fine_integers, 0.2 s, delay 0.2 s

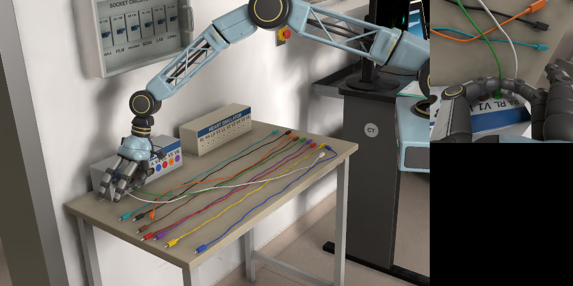R 957 127 37, 19 23 -95, 27 92 28, 0, tips 0 -15 158, 30 97 176, 0 6 159, -30 96 176. Base. Camera 259 1490 799, 27 -88 -38, -96 -27 -6
95725,12656,3675,4426,29241,3956,0,0,-1476,15787,3034,9736,17551,0,637,15921,-3034,9626,17553,0,0,0

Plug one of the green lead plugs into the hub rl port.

94244,13596,6104,3228,29458,3904,1610,0,-2083,15781,3034,12282,15807,0,1865,16005,-3034,12427,15672,-7,0,4
